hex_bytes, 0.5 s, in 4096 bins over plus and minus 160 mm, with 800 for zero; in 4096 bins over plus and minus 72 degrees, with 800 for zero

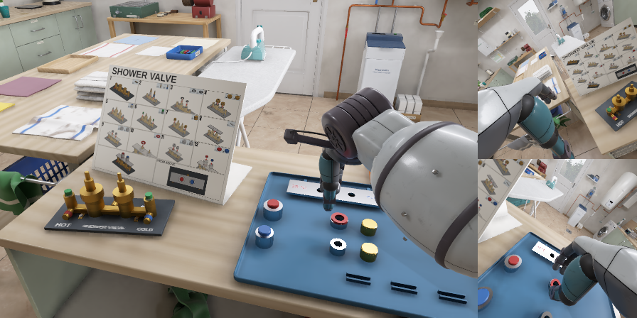R 186 447 604, -1 100 2, 28 -2 96, 37, tips 21 29 153, 33 86 155, 9 87 154. L -563 232 647, 0 100 0, -22 0 -98, 119, tips 21 14 152, 30 -130 154, 6 -130 154. Camera 547, 0 51 86, 100 1 0

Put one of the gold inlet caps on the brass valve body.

3D58C882281C7F2844B01800800800800800800800800800800800800800800800000800800800800800800800800800
